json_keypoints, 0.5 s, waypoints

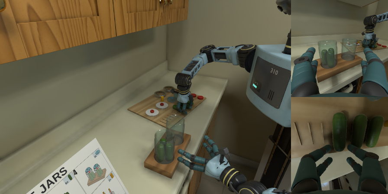R 345 -310 46, -17 -21 -96, -62 -73 27, 37, tips 18 -27 131, 19 26 131, -19 27 131, -19 -27 132. L 406 128 137, 53 -85 0, -85 -53 0, 112, tips 19 66 131, 19 -66 131, -19 -66 131, -19 66 131. Base. Camera 576 637 622, 1 -89 -46, -100 0 -3
{"right": {"points": [366.0, -285.0, 161.7, 363.0, -289.3, 38.5, 327.6, -331.0, 53.9], "thumb": [18.4, -26.6, 131.2], "index": [18.6, 26.4, 131.3], "middle": [-18.6, 26.6, 131.4], "ring": [-18.6, -26.5, 131.5]}, "left": {"points": [341.8, 229.9, 137.4, 350.2, 93.2, 137.2, 461.6, 163.6, 136.8], "thumb": [18.6, 66.1, 131.1], "index": [18.6, -66.1, 131.1], "middle": [-18.6, -66.1, 131.0], "ring": [-18.6, 66.1, 131.1]}, "base": [0.0, 0.0, 0.000]}

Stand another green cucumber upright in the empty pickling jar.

{"right": {"points": [363.8, -287.6, 149.8, 359.7, -292.8, 27.0, 326.2, -332.2, 41.5], "thumb": [18.4, -23.7, 131.1], "index": [18.6, 22.9, 131.3], "middle": [-18.6, 23.1, 131.4], "ring": [-18.6, -23.5, 131.5]}, "left": {"points": [341.8, 230.0, 137.4, 350.3, 93.4, 137.3, 461.6, 163.7, 136.7], "ring": [-18.6, 66.1, 131.0]}, "base": [-0.1, 0.1, 0.000]}
